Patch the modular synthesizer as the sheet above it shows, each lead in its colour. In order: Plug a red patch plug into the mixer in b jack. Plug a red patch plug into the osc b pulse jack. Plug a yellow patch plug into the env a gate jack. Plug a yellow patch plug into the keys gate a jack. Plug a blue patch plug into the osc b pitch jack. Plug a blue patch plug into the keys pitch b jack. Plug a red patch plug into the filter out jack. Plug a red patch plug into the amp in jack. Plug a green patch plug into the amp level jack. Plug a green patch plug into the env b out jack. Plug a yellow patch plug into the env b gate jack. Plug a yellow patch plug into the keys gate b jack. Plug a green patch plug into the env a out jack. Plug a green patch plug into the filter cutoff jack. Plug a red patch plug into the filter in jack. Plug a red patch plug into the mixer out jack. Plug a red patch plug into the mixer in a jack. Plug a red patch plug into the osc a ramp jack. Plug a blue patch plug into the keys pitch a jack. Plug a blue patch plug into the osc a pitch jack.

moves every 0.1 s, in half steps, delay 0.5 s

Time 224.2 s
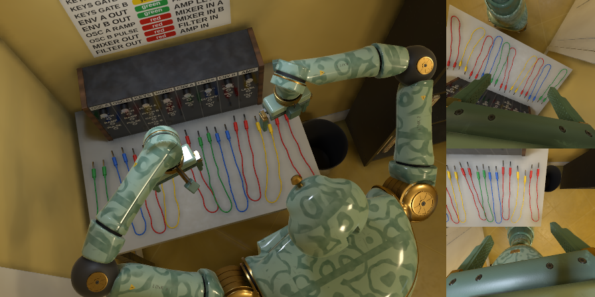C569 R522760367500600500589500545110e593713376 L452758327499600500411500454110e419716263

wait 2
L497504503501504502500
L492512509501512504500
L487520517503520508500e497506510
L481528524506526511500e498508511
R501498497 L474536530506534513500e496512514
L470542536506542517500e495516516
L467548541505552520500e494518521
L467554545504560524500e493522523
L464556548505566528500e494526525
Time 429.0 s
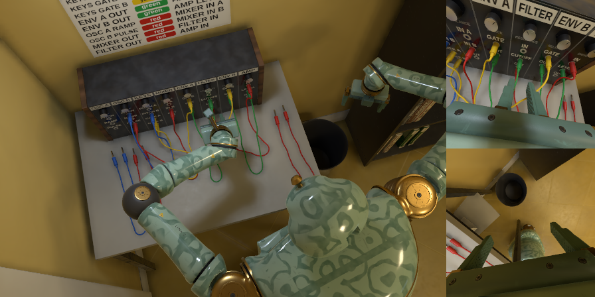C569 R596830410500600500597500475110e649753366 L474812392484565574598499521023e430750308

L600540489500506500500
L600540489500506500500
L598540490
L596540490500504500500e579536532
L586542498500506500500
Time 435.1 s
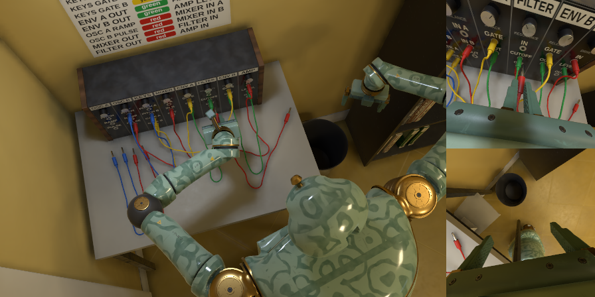C569 R596830410500600500597500475110e649753365 L471816398483565574597500522012e429767307

hold
hold
L499498503
L498498507
L496500514
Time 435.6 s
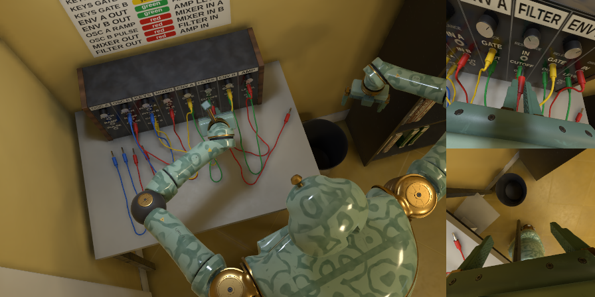C569 R596830410500600500597500475110e649753365 L469816403483565574597500522012e431767309

L494500519500498500500
L493500523
L493498523
L494498525
L494498525
L492500526
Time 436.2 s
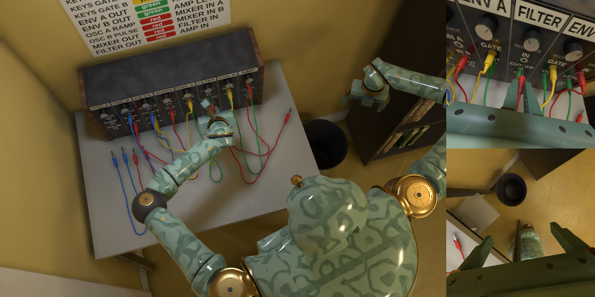C569 R596830410500600500597500475110e649753365 L469816406483565574597500523012e433767310

L493500528
L491500530
L490500533
L493500528
L493502523
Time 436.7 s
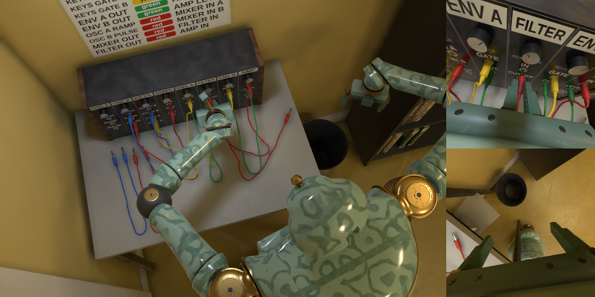C569 R596829410500600500597500475110e649753365 L467816412482566573597500523012e436767313

hold
hold
hold
hold
L495502516
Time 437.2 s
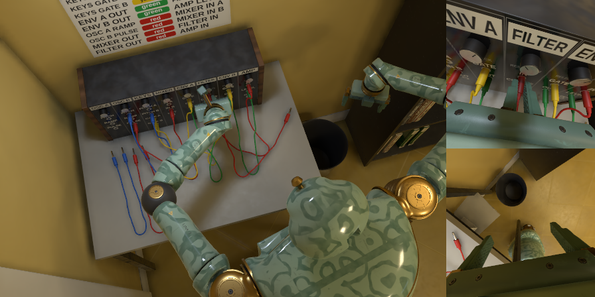C569 R596829409500600500597500475110e649753365 L466816415483566573597500523012e438766315

L497500510
L499500503
L501500497
L501500497
L501500497
